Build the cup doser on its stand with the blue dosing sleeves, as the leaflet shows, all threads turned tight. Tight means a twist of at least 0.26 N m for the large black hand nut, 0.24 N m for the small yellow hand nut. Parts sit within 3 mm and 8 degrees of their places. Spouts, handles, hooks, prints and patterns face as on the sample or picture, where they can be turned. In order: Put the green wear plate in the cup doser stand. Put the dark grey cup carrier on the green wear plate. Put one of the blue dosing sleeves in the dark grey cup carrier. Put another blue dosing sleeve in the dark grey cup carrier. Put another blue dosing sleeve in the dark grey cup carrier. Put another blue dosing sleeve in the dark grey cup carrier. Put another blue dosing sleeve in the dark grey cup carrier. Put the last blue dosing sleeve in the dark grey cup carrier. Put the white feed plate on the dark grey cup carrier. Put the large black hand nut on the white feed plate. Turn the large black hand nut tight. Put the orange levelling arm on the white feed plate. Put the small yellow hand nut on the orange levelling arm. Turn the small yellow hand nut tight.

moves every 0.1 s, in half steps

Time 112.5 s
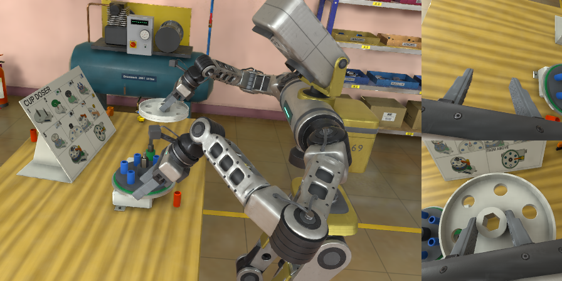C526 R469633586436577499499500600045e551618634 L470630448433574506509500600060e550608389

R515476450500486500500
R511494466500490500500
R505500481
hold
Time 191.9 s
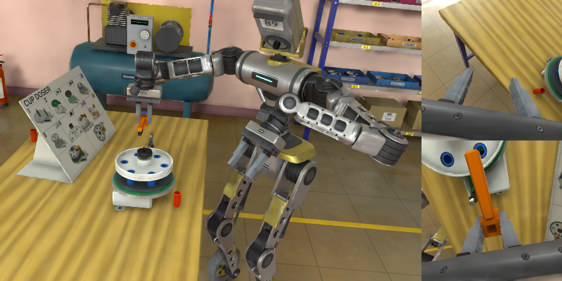C526 R457641565500600501400500501024e459616632 L531630478447574459439500579060e629608488

R544494453
R532498474
R517500489
hold
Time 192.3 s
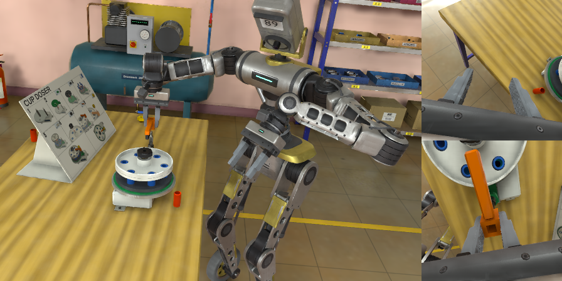C526 R463641560500600500400500501024e460615626 L531630478447574459439500579060e629608488

hold
R500500500
hold
R500506500501502498500
R500514500e498496506
R500526500e496492511
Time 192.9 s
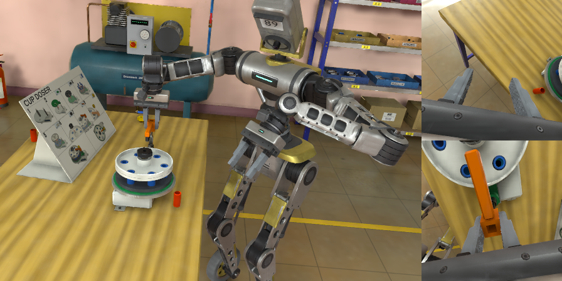C526 R463643560501600501400501502024e459615626 L531630478447574459439500579060e629608488

R500534500e495492517
R500534500500500500500e497496512
R500530500e498498510
R500532500e497498512
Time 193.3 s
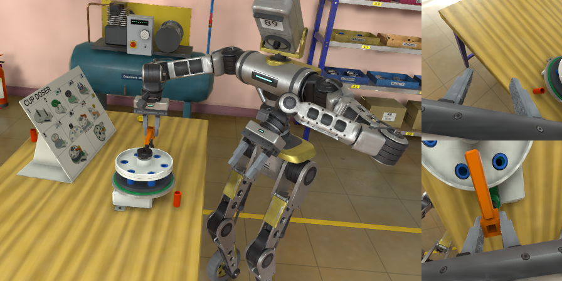C526 R463650560501600501400501502024e459614629 L531630478447574459439500579060e629608488

R500536500e497494514
R500534500e498498510
R500526500
R500516500
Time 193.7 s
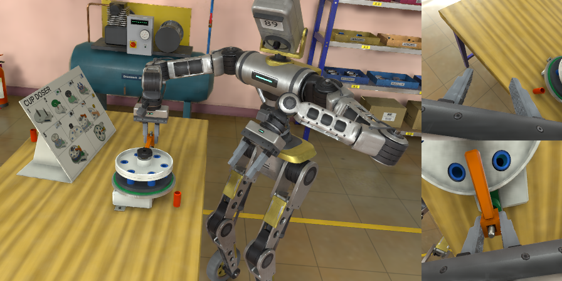C526 R463657560501600501400501502024e458614630 L531630478447574459439500579060e629608488

hold
hold
R500502500500500500516
hold
hold
